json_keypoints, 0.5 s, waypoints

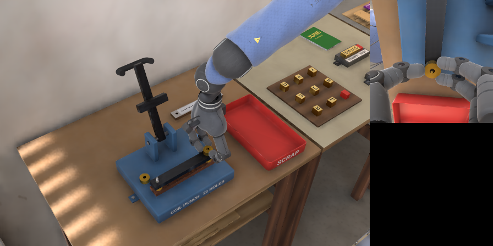R 595 87 886, -1 0 -100, 100 1 -1, 18, tips 0 -22 158, 15 18 160, -15 18 160. Camera -11 579 1779, 58 -40 -71, -57 -82 -1
{"arm": {"points": [596.7, 87.5, 1006.3, 576.7, 87.4, 886.5, 614.2, 87.5, 886.1], "thumb": [0.0, -21.8, 158.4], "index": [15.2, 18.0, 160.2], "middle": [-15.2, 18.5, 160.3]}}

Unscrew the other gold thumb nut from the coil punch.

{"arm": {"points": [596.8, 87.2, 1007.2, 571.5, 84.5, 887.5, 619.4, 89.9, 886.9], "thumb": [0.0, -26.6, 158.5], "index": [15.2, 23.8, 160.3], "middle": [-15.2, 24.8, 160.4]}}
